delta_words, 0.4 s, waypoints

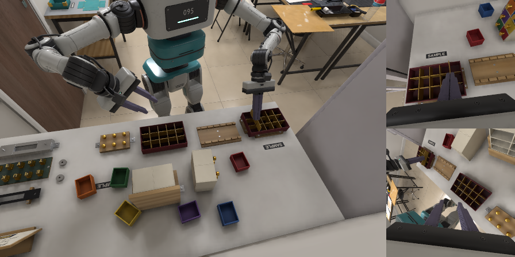R -136 521 448, 46 82 34, -66 57 -49, 44. L 323 676 527, 11 84 -53, -98 0 -20, 1. Base. Camera 744, 4 83 56, 100 -5 0

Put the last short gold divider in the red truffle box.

R right 0 tipaway 0 L down 9 tipaway 0 close 1 B500500500
